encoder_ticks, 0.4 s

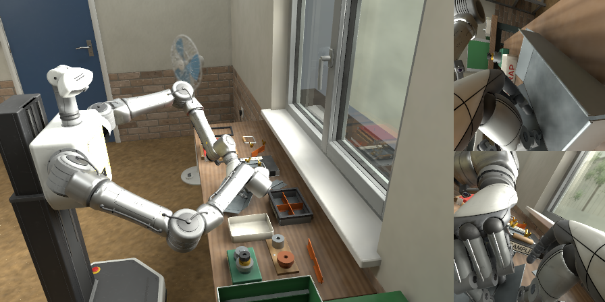R joints 58 32 -51 83 99 -40 -29, 716 47 44, 3 49 -87, 33 82 47, 25, tips 14 21 134, 16 79 136, 7 47 80, -11 43 71. L joints 85 51 -113 100 25 6 5, 671 37 16, 59 -26 -76, 38 92 -1, 15, tips 15 -30 133, 16 -73 134, 7 -47 74, -11 -44 65. Torso joints 544. Base. Camera 472 -1196 837, 9 89 -44, 99 -12 -4
2713,2415,1472,2992,3172,1597,1714,25,14,21,134,16,79,136,7,47,80,-11,43,71,3020,2626,766,3191,2337,2117,2105,15,15,-30,133,16,-73,134,7,-47,74,-11,-44,65,544,0,0,2048

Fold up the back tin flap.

2714,2430,1450,3042,3138,1623,1784,10,15,26,134,17,78,136,7,47,80,-11,43,71,3019,2620,761,3182,2339,2111,2106,19,14,-25,134,16,-76,135,7,-47,75,-11,-45,66,543,0,0,2048
